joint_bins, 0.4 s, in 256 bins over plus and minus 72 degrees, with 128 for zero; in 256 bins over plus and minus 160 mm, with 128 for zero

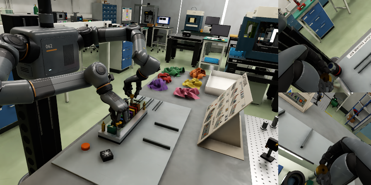R joints 52 60 -63 128 36 -83 84, 539 -107 108, 0 0 -100, 100 -9 -1, 17, tips 16 30 123, 25 65 124, 6 62 124, -13 42 57. L joints 86 59 -86 104 126 -99 -127, 455 170 108, 0 -1 -100, 99 -11 0, 18, tips 18 -29 123, 25 -62 124, 6 -64 124, -14 -43 57. Torso joints 655. Base. Camera 888 -692 545, -38 83 -40, 89 44 7

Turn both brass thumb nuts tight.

130 113 128 121 127 99 158 54 125 107 135 129 140 131 128 139 132 128 128 128 128 124 128 135 114 119 105 55 127 149 135 129 117 131 128 116 132 128 128 128 128 128 128 128
